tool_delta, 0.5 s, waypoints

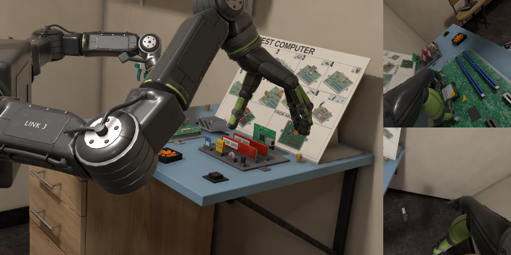R 148 260 927, 0 100 0, 99 0 13, 96, tips 15 -12 123, 21 106 124, 4 106 125, -13 107 122, -28 104 102. L -51 447 1563, -1 100 -1, -61 1 79, 18, tips 17 -23 106, 17 -69 107, 6 -45 65, -10 -42 57, -22 -41 52. Base. Camera 1253, 2 28 96, 100 -7 0

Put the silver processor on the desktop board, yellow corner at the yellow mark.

R500500500500500500500 L499499503499497500496t500499499i500503499m500500501r500500500l500500500 B500500500
